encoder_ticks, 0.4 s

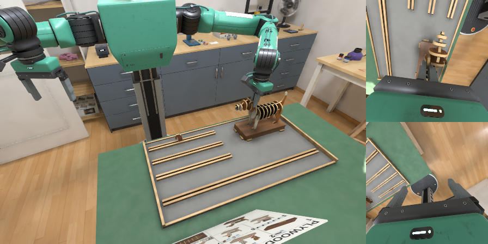R joints 99 74 -83 127 -78 101 -103, 427 -348 391, -1 0 -100, -39 -92 0, 110. L joints 62 75 -71 115 81 -85 -50, 482 410 210, 0 -1 -100, -100 -1 0, 6. Torso joints 761. Base. Camera 1040 -106 687, -74 23 -64, 32 95 -3
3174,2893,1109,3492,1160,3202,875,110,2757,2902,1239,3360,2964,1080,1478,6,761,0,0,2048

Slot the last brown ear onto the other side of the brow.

3174,2893,1109,3492,1160,3202,875,110,2758,2901,1241,3361,2967,1077,1479,21,761,0,0,2048
